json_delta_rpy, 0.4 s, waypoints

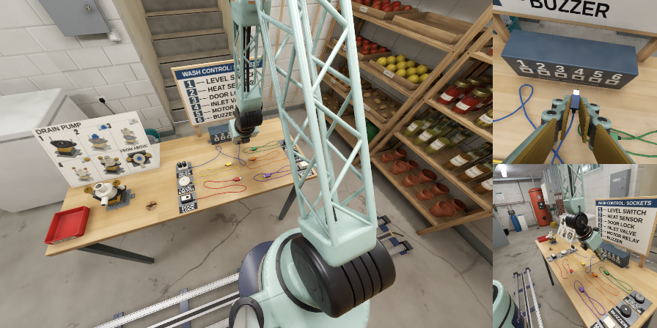R 693 29 64, 50 0 -87, 0 -100 0, 17. Camera 50 188 745, 56 -18 -81, -30 -95 0

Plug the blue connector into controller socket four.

{"arm": {"position": {"x": 8.1, "y": 0.6, "z": 0.3}, "rotation": {"roll": -0.1, "pitch": -0.2, "yaw": 0.0}, "grip": 0.00}}
